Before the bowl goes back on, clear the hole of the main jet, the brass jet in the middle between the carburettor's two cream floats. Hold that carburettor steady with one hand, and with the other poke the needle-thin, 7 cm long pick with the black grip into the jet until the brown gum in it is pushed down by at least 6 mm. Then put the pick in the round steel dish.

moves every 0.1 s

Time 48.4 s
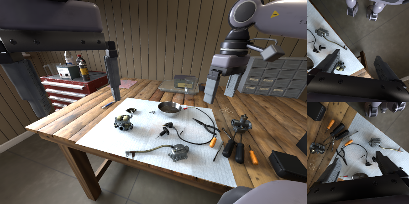C528 R552541330500600500412500453094e608501286 L471524290500600499411500454094e428482234

hold
hold
R501500501500502501500
R503501501499505503500
R506502502498508506500
R508503503497511508500
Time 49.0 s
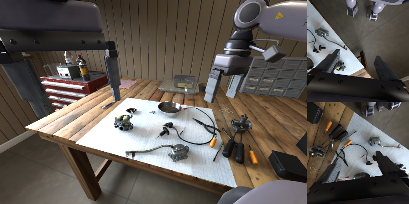C528 R554541331494600498408494460094e610503286 L471524290500600499411500454094e428482234

R509504504496514510500
R509506504494516512500e515521497
R509508505492518514500
R507509505491519516500
R504512506488520517500
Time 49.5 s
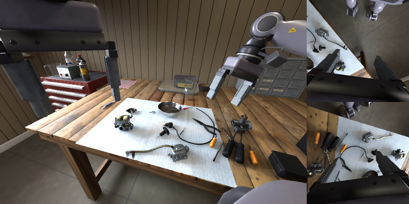C528 R558545333468594492406467492094e618516286 L471524290500600499411500454094e428482234

R500514507486519517500e511538504
R495516507483519518500
R488516507480517518500e502545513
R480517508477515517500e496546516
R473516508475513515500e490544521 Le500500500
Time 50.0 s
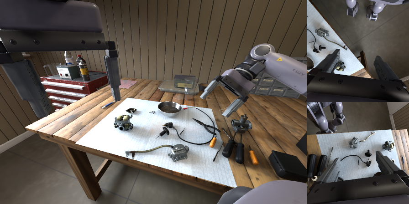C528 R552553337436573477424445536094e620539291 L471524290500600499411500454094e428482234

R465515508474511513500e483543525
R457512509474508510500e475540529
R450514510472507506500e468535532
R444514512473507500500e462525534
R440515512475507493500e457517534
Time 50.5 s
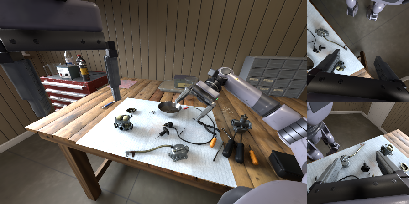C528 R527559342425550457437465569094e606558307 L471524290500600499411500454094e428482234

R438517512478508487500e454508533
R438518512481509482500e453500530
R439518512485510478500e452490528
R444516511490512476500e453485524
R448515510495513474500e454479520
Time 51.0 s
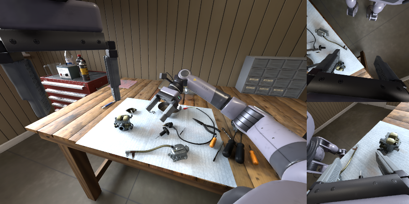C528 R497568348437562453446508584094e581557322 L471524290500600499411500454094e428482234

R453512511499514474500e456475515
R459508512502515475500e458472511
R465504512505516477500e463470507
R472501514508516480500e467471503
R477497515510516482500e471471500
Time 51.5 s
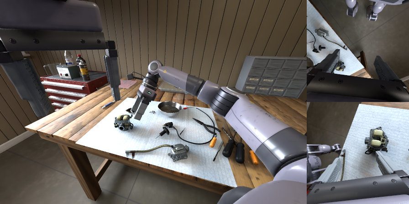C528 R479571353455584470473520594094e559542328 L471524290500600499411500454094e428482234

R482494515511515485500e473473499
R486492515511514487500e478475496
R489491514510513490500e480478496
R491490512509511492500e484481495
R494492509508508494500e488486496
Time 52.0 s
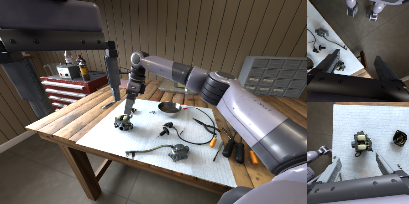C528 R472567360471595494500506600094e547530326 L471524290500600499411500454094e428482234

R496493507506506496500e491490497
R498495505e496494498
R500498502502501499500
R500500500501500500500
R500501500
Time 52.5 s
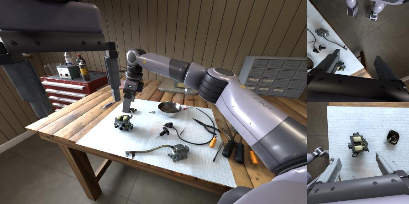C528 R470565362474597502506500600094e545527325 L471524290500600499411500454094e428482234

hold
hold
hold
R497499500
R493500500500499500500
R490508500
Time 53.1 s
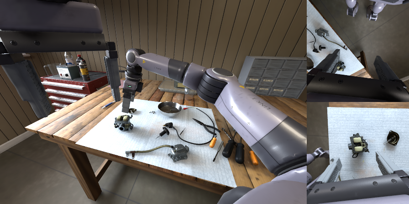C528 R469565363474597502505500600094e543527325 L471524290500600499411500454094e428482234

R489517500500499500500
R490528501
R490534501
R490537500
R490537500
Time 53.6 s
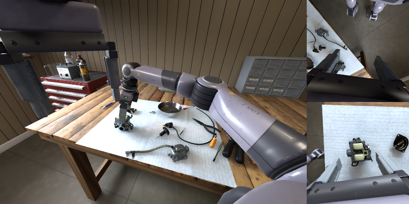C528 R464579363474597501504500600094e539534325 L471524290500600499411500454094e428482234

R491535500
R492531501
R494523500
R496515500
R498506500500500500500
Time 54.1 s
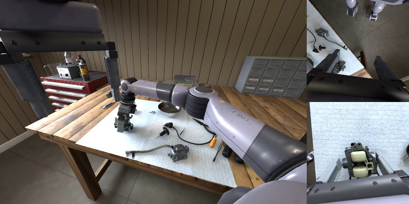C528 R460593363474597501504500600094e536541325 L471524290500600499411500454094e428482234

hold
hold
R500500500500500500460
R500500500500500500460
R500500500500500500460
hold
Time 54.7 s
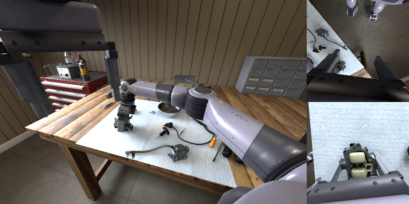C528 R460594363474597501504500600081e536541325 L471524290500600499411500454094e428482234

R500500500500500500460
R500500500500500500490
R500499500500500500490
R500496500500500500490
R500492500
R500485500
R500482500
R500482500
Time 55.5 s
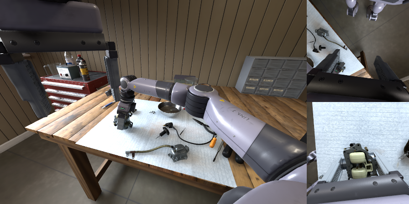C528 R460590363474597501504500600081e536539325 L471524290500600499411500454094e428482234

R500487500
R500493500
hold
hold
R501498497500496500500 L497503502501496498500
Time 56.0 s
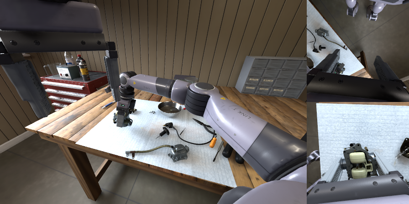C528 R460586363474597501504500600081e535537325 L471524290500600499411500454094e428482234

R502498494500492500500 L492507506502492496500
R504499489500486500500 L485513511503485492500
R505500484500481499500 L480517515504479488500
R506499482500477499500 L475521518505475485500
R506499480500475500500 L472523520504472483500e466511489
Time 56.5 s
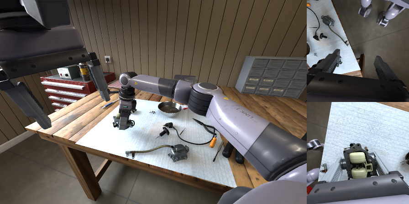C528 R462586358475597496482500598081e538538326 L464530295513599506426513434094e416485231

R507501480499477501500 L471524521503471481500e467513489
R507505482499481501500 L471524521501471480500
R506510485499487500500 L471524521500472479500
R504513488500492500500 L470525522498472478500
R503513492 L470524522497473477500
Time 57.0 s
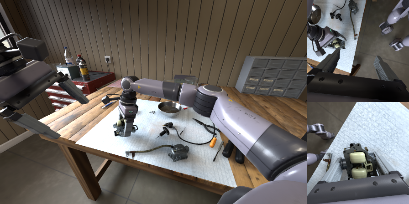C528 R465589349477597487450500587081e543541327 L450542306539589521477532408094e399494227

R502511495500499500500 L470523521495474477500e474526498
R501507498 L471522520494476476500e477527499
R500504500500500500512 L471523521493477475500
L473524522492479476500
L478524521492482477500
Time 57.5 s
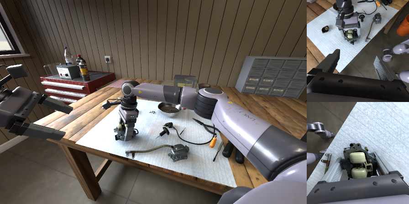C528 R465594347478597487449500586081e544542327 L433556319563568536535516408094e387510228

L489523520493486481500
L499522518495490487500
L507517515498495493500
L510512510499498497500
L506506505
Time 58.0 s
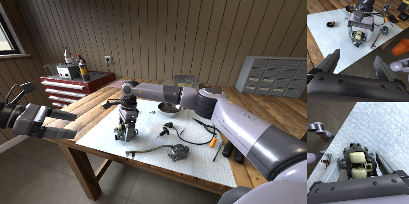C528 R465594347478597487449500586093e544542327 L432566327571557542551500414094e385521234

hold
hold
hold
R502495501
R503488502
R505477503 L501500500
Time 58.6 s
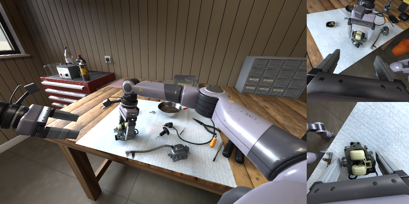C528 R466590347478597487449500586093e545541327 L433566328571557542551500414094e385521234

R508470504500501499491
R512467505500505498500
R515469505500510497483 L500500500
R520477504501517495500
R525486504501524493474 L501501500
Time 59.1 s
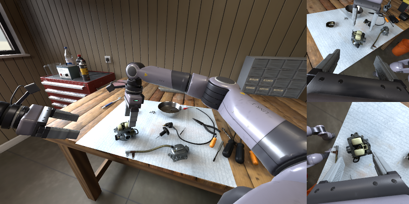C528 R474576350481598491465502594067e549534327 L433566328571557542551500414094e386521234

R528494504502530492500e521486499 L505504503
R529497503502533492492 L512508507
R530498503503534492500 L520514513e511503517
R530499503504534493491 L527519517
R530499504505534494500 L531522519
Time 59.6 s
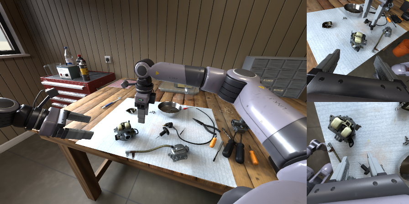C528 R489575351493600504524498597050e560528326 L443573333571557541551500414094e389523240

R530499503506534495491 L529521518
R531498503507535495500 L523517514
R531498503507535496496 L517512510
R530497503508535498500 L508506505
R530497503509534499497 L503502502
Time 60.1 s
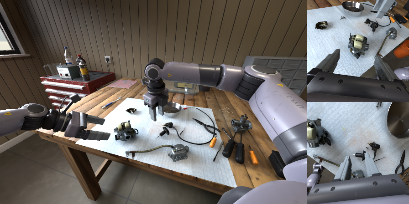C528 R505574353505598517575485564034e570525324 L452579339571557541551500414094e395528248

R530498503510534499500
R530498503511534500500
R529500503512534501500e517496494
R528502502512533502500
R527506502513533502500
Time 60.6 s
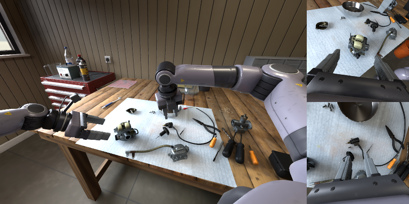C528 R519574354517594528597479513034e579524321 L452579339571557542551500414094e396528249

R525511503514532503500
R523516503516532504500
R522518502516531505500
R520517502515528505500
R517515502514524505500
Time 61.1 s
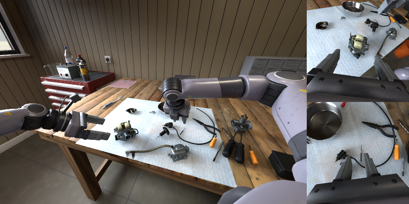C528 R532582355530586540587493451034e585528320 L452579339571557542551500414094e395527249

R512511501511518504500e504503499
R508507501507512503500
R504503501503506501500
hold
R500500500
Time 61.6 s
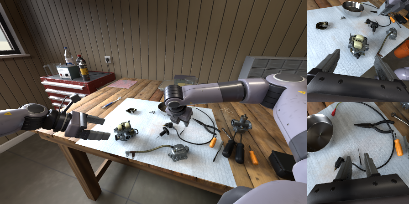C528 R535585356533584543579500438034e586530320 L452579339571557542551500414094e395528249

hold
R500500500500500500477 L501501500
R500504500 L504503502
R501509500 L509507504
R501516500500499500500 L515511508500501500500
R501520500 L520515510
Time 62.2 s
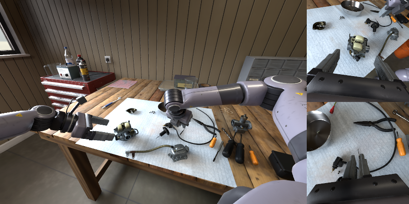C528 R535590356533584543579500439011e586531320 L456583341571557541550500413094e398529251

R500522499500499500500 L523518511500501500500
R500520500 L523518512
R500517500 L521517512
R500513500 L519515511
R500508500 L514511508
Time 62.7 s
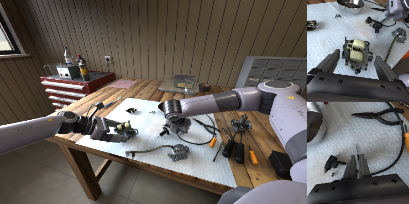C528 R535598355533584543579500439011e586535321 L466591346571557540550500413094e406537258

R500504500 L508507505
L503503503
L501501501
hold
R500502500500500500494 L500500500500500500460
R500502500500500500494 L500500500500500500460
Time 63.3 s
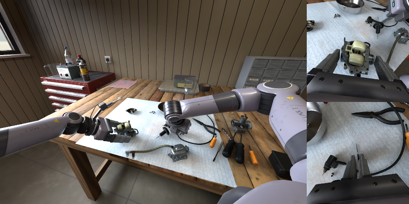C528 R535599356533584544580500439011e586535321 L469592348571557541550500413094e409538260

R500502500500500500494 L500500500500500500460
hold
hold
L500501500500500500490
L500501500500501500490
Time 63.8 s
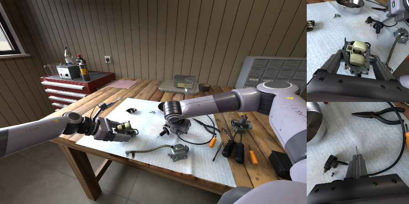C528 R535599356533584544580500439003e586535321 L469592348571557541550500413081e409538260

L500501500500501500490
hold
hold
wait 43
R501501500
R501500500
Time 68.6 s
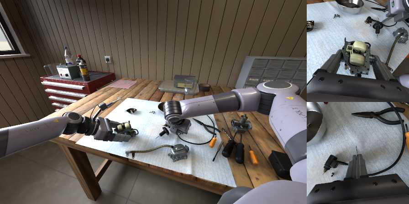C528 R535599356533584544580500439003e586535321 L469592348572557540549500413081e409539260

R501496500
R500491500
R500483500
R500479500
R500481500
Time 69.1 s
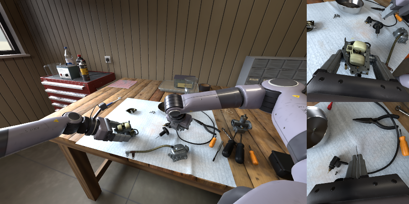C528 R535592355533584544580500439003e587533320 L469592348572557540549500413081e409539260

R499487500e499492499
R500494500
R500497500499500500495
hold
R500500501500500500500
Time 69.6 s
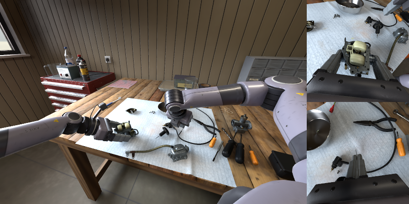C528 R535589355533584543580500439001e587531320 L469592348572557540549500413081e409539260

hold
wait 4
R500500500500500500534 L500500500
R500499500
R500497500
R500496500
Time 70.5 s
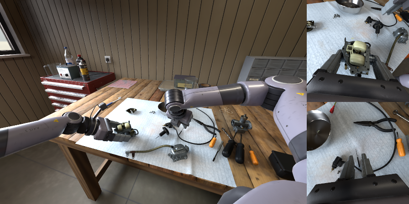C528 R535589355533584543580500440022e587531320 L469592348572557540549500413081e409539260

R500497500
R500498500
hold
hold
hold
R500504501500499500476
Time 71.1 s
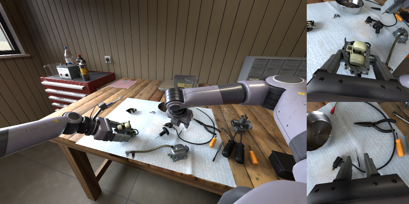C528 R535588356533584543580500440034e587531320 L469592348572557540549500413081e409539260

R499507501500498500500
R499513502500497500500
R499517502500496500500
R499519502500496500500
R499517501500497500500
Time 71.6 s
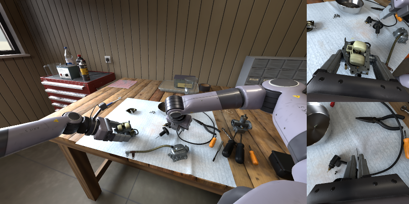C528 R535595356530584545583500444010e587533320 L469592348571557540549500413081e409539260

R500514500
R500510500
R500506500
R500504500
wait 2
R500502501500500500495
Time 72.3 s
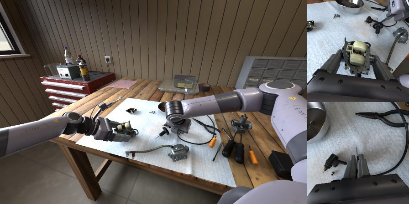C528 R535599356530584545583500445010e587535321 L469592348571557540549500413081e409539260

R500502501500500500495
R500502500500500500495
hold
hold
hold
hold
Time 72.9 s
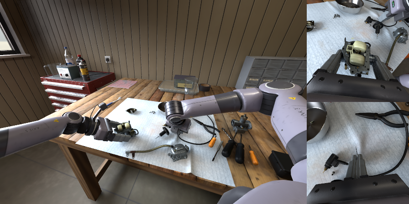C528 R535599356530584546583500445003e587535321 L469592348571557540549500413081e409539260

hold
hold
hold
hold
hold
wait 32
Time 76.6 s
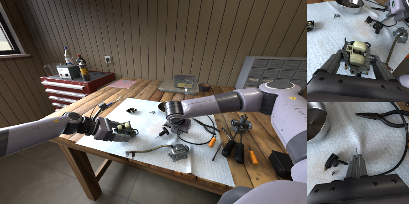C528 R535599356530584546583500445003e587535321 L469592348571557540549500413081e409539260

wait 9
R500501500
R500500500
R500496500
R500491500
R500484500
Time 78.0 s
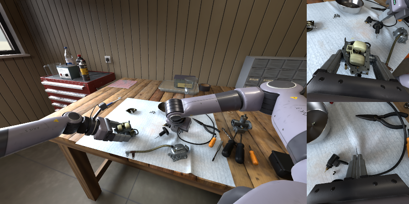C528 R535596356530584546583500445003e587535320 L469592348572557540549500413081e409539260

R500479500
R501480500
R500486500
R500493500
hold
